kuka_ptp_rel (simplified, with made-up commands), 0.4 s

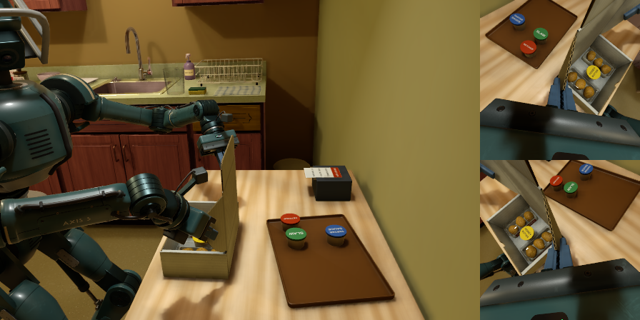R joints 89 56 -93 90 111 -48 -34, 575 -207 148, 37 58 -73, 85 -53 1, 3. L joints 61 37 -53 94 75 -67 -12, 572 91 151, 38 -57 -73, -84 -54 -1, 2. Torso joints 331. Base. Camera 729 -848 588, -12 91 -39, 99 11 -4

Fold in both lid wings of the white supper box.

R: PTP_REL {A1 4.98, A2 2.08, A3 -6.60, A4 12.88, A5 -25.26, A6 6.72, A7 39.16}
R: GRIP(5.0)
L: PTP_REL {A1 -1.03, A2 -0.90, A3 -2.27, A4 9.45, A5 -17.97, A6 -2.69, A7 27.46}
L: GRIP(5.0)
